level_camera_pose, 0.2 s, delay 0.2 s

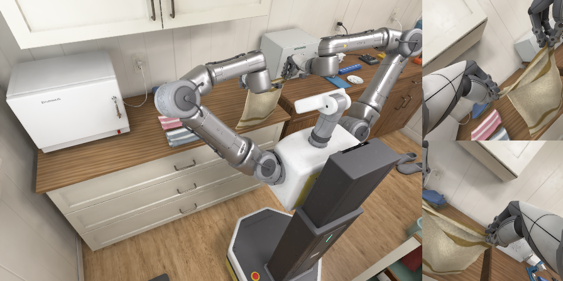R 361 592 1032, -19 89 41, -37 -45 81, 0, tips 17 40 136, 26 55 136, 7 55 136, -11 51 131. L 174 602 945, -6 90 43, 12 43 -89, 0, tips 17 -44 135, 27 -58 137, 7 -57 137, -11 -52 132. Base. Camera 1375, 2 71 71, 100 -3 0
R590648508481589541463455581000t500500500i500500500m500500500r500500500 L544650486494590543512543411000t500500500i500500500m500500500r500500500 B500500500

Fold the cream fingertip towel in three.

R591654506485594531460466585000t502519493i497489496m499493497 L544660485495594534514534407000t502483494i497511496m499508496
